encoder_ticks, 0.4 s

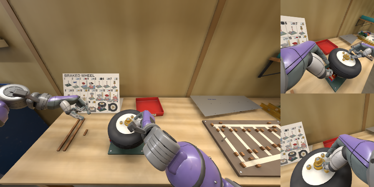R joints 48 20 -51 135 -8 -89 99, 455 30 1002, 39 61 -69, 88 -46 10, 8, tips 16 32 124, 15 67 126, 7 43 74, -10 40 66. L joints 64 74 -40 97 128 -62 -4, 457 248 1044, -32 -67 -66, -90 43 1, 9, tips 15 -30 125, 15 -64 125, 6 -44 74, -10 -40 66. Torso joints 454. Base. Head 0 34. Camera 169 2 1358, 82 0 -57, 0 -100 0
2596,2274,1466,3588,1955,1037,3172,8,16,32,124,15,67,126,7,43,74,-10,40,66,2772,2888,1598,3147,3509,1345,2008,9,15,-30,125,15,-64,125,6,-44,74,-10,-40,66,454,0,0,2048,2049,2439

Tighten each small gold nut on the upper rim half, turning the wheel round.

2590,2279,1463,3614,1974,1026,3162,20,10,22,125,14,67,126,7,43,74,-10,40,65,2770,2889,1599,3148,3510,1346,2007,9,14,-29,124,15,-64,125,6,-44,74,-10,-40,66,454,-1,0,2048,2049,2439
